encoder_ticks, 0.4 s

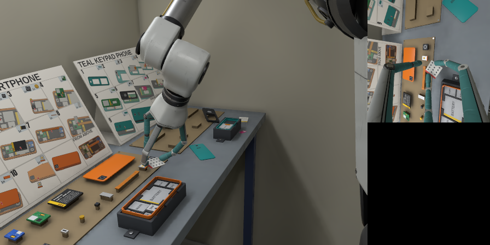R joints -47 125 22 132 -128 66 128, 428 -378 67, 40 -36 -85, -60 60 -53, 40, tips 0 -28 200, 22 12 201, -23 12 201. Torso joints 368. Base. Camera 204 380 431, 17 -93 -33, -99 -17 -4
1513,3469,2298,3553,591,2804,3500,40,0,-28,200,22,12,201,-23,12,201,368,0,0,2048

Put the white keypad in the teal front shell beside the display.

1864,3343,1971,3570,602,2717,3258,25,0,-28,200,17,11,201,-18,11,200,368,0,0,2048
